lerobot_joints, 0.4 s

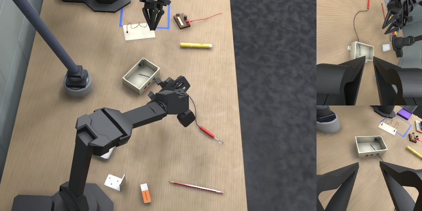R joints 42 16 105 55 59 56, 285 -70 961, -34 65 -68, 73 64 25, 40. L joints 39 -13 128 57 46 157, 257 151 1020, -3 -75 -66, -44 -58 69, 14. Camera 265 -842 2128, 2 52 -85, 100 3 4
{"right_j1.pos": 42.4, "right_j2.pos": 15.7, "right_j3.pos": 104.7, "right_j4.pos": 55.4, "right_j5.pos": 59.5, "right_j6.pos": 55.6, "right_grip.pos": 61, "left_j1.pos": 39.0, "left_j2.pos": -12.7, "left_j3.pos": 128.4, "left_j4.pos": 56.9, "left_j5.pos": 46.5, "left_j6.pos": 157.5, "left_grip.pos": 22}

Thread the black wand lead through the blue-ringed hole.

{"right_j1.pos": 41.7, "right_j2.pos": 11.7, "right_j3.pos": 109.4, "right_j4.pos": 57.5, "right_j5.pos": 56.2, "right_j6.pos": 57.3, "right_grip.pos": 61, "left_j1.pos": 39.0, "left_j2.pos": -12.7, "left_j3.pos": 128.4, "left_j4.pos": 56.9, "left_j5.pos": 46.5, "left_j6.pos": 157.5, "left_grip.pos": 22}
